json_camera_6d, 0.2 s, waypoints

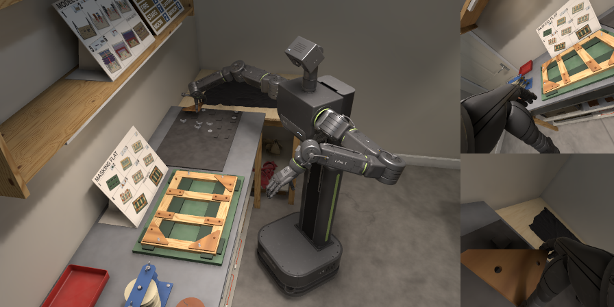R -197 -296 2346, 3 80 60, 18 -59 78, 81, tips 13 -16 100, 18 96 100, 3 101 99, -11 94 100, -24 91 83. L 191 140 1401, 3 80 60, 97 -16 16, 81, tips 13 10 103, 18 -89 104, 3 -90 105, -11 -90 102, -24 -88 86. Base. Camera 1243, -3 -80 -60
{"right": {"position": [-0.197, -0.296, 2.346], "rotation": [-0.982, -0.084, 0.167, 0.184, -0.595, 0.783], "gripper": 0.081, "thumb": [0.013, -0.016, 0.100], "index": [0.018, 0.096, 0.100], "middle": [0.003, 0.101, 0.099], "ring": [-0.011, 0.094, 0.100], "little": [-0.024, 0.091, 0.083]}, "left": {"position": [0.191, 0.140, 1.401], "rotation": [-0.226, -0.577, 0.785, 0.974, -0.161, 0.161], "gripper": 0.081, "thumb": [0.013, 0.010, 0.103], "index": [0.018, -0.089, 0.104], "middle": [0.003, -0.090, 0.105], "ring": [-0.011, -0.090, 0.102], "little": [-0.024, -0.088, 0.086]}, "base": [0.000, 0.000, 0.000]}

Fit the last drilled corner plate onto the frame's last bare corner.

{"right": {"position": [-0.210, -0.303, 2.303], "rotation": [-0.999, 0.006, 0.052, 0.038, -0.602, 0.798], "gripper": 0.081, "thumb": [0.011, -0.005, 0.103], "index": [0.017, 0.092, 0.101], "middle": [0.005, 0.088, 0.103], "ring": [-0.011, 0.094, 0.100], "little": [-0.024, 0.092, 0.083]}, "left": {"position": [0.191, 0.141, 1.401], "rotation": [-0.226, -0.577, 0.785, 0.974, -0.161, 0.162], "gripper": 0.081, "thumb": [0.013, 0.010, 0.103], "index": [0.018, -0.089, 0.104], "middle": [0.003, -0.090, 0.105], "ring": [-0.011, -0.090, 0.102], "little": [-0.024, -0.088, 0.086]}, "base": [0.000, 0.000, 0.000]}
